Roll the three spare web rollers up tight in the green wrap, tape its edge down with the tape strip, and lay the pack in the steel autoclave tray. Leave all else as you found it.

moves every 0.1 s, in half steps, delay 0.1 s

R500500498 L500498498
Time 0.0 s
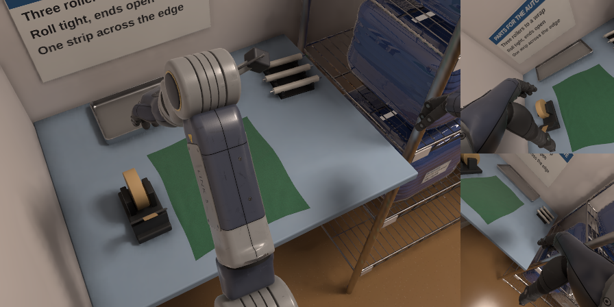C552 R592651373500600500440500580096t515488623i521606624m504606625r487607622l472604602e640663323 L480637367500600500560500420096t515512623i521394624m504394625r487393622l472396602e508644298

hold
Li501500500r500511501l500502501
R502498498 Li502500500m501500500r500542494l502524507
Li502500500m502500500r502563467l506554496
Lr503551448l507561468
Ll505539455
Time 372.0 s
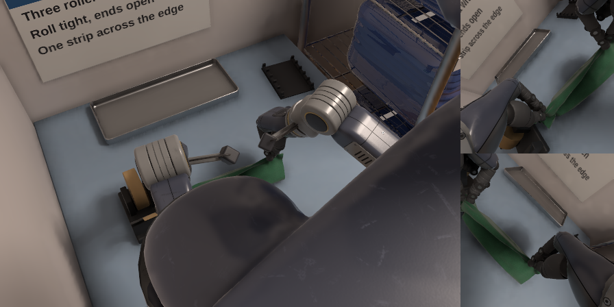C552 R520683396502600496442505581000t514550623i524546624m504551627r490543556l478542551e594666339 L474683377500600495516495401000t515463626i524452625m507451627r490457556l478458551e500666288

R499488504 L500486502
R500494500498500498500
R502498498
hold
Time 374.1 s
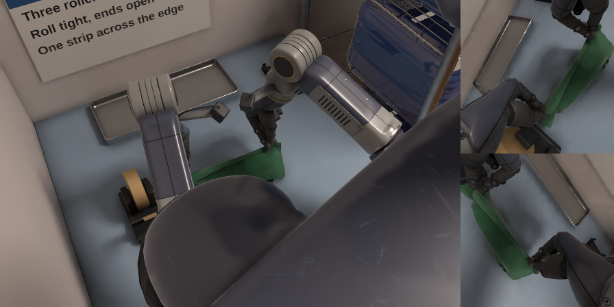C552 R518683403525593474435536567000t514550622i524546624m504551627r490543556l478542551e579659359 L473683384500593463501463407000t515463626i524452625m507451627r490457556l478458551e488660312

R493512517 L493510517
R493510517 L493510517500502500500
R493508517500500500500 L491510518
R493510517 L491508518
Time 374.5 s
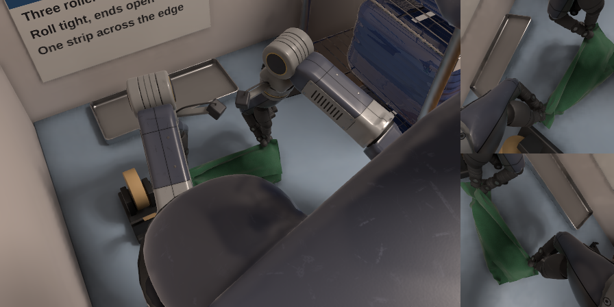C552 R516686408527593474434538565000t514550622i524546624m504551627r490543556l478542551e577658362 L472686389499592462499462408000t515463626i524452625m507451627r490457556l478458551e486658316

R493510517 L491510516
R493508517 L492508515
R495504509 L495504509
hold
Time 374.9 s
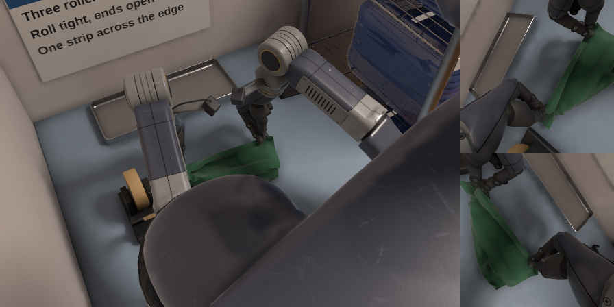C552 R514688412527593473434538565000t514550622i524546624m504551627r490543556l478542551e576656364 L470688393499592462499462408000t515463626i524452625m507451627r490457556l478458551e485657318

R502498498
L502498498
hold
hold
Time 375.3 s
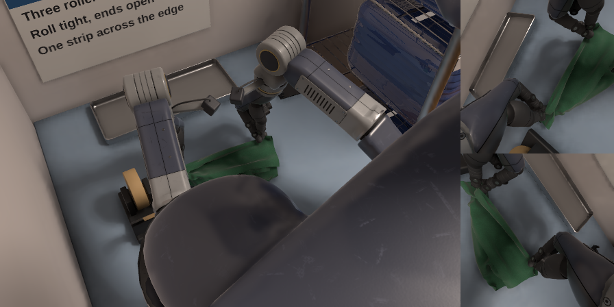C552 R514688412527593473434538565000t514550622i524546624m504551627r490543556l478542551e576656364 L469688393499593462499462407000t515463626i524452625m507451627r490457556l478458551e485657318

hold
R505492491502500502500 L504490489502498500500
R509484480 L507482481504498499500
R512480476503502504500 L508480476504498501500
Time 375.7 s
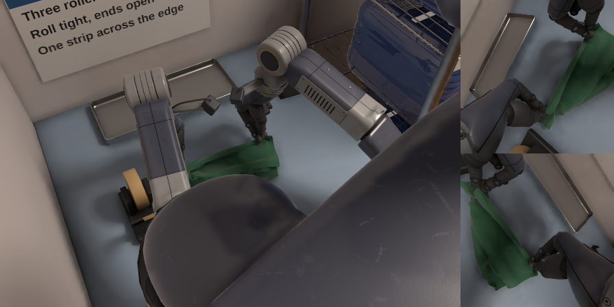C552 R514687412526593474434537565000t514550622i524546624m504551627r490543556l478542551e576657364 L470687392499593463499463407000t515463626i524452625m507451627r490457556l478458551e485657318

R510482476503504504500 L508482476504498501500
R510484478505504503500 L510484474506498499500
R510486476507504505500 L508484474510496500500
R510486474510506509500 L508486474512494500500
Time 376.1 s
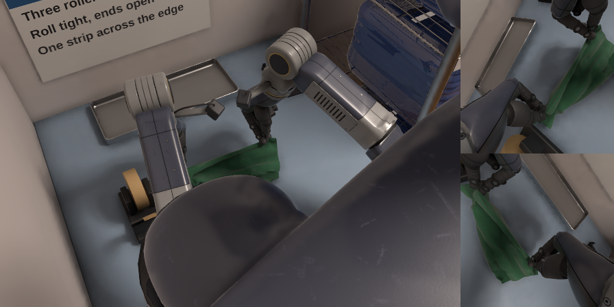C552 R516684407523594476434533568000t514550622i524546624m504551627r490543556l478542551e579659360 L471684388500594467501467406000t515463626i524452625m507451627r490457556l478458551e487660313

R509486472512508510500 L509488472514492500500
R511488472512508510500 L509488470514492502500
R512492474512508510500 L509492470516492501500
R510500476514508512500 L509500470518492501500
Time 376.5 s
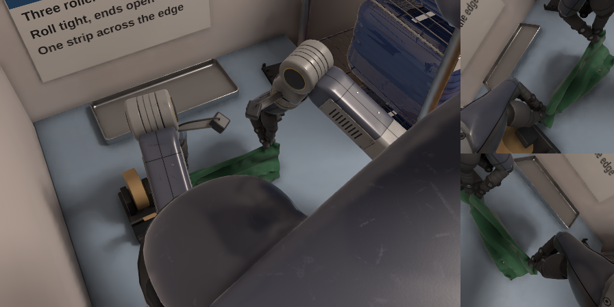C552 R518681401515597483436523574000t514550622i524546624m504551627r490543556l478542551e584663353 L473681382501597477507477403000t515463626i524452625m507451627r490457556l478458551e491663305

R508506476518508513500 L507504470521490503500
R508506474519510515500 L507506470523490502500
R508506476519510515500 L509506470523492502500
R506504485512506508500 L507502481514496502500
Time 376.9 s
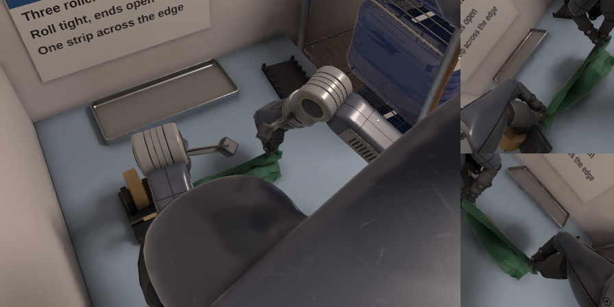C552 R520682397504600495440507580000t514550622i524546624m504551627r490543556l478542551e592666341 L475682377500600493514493401000t515463626i524452625m508451627r490457556l478458551e499666291

hold
hold
R500500502 L500500502500500500500
hold
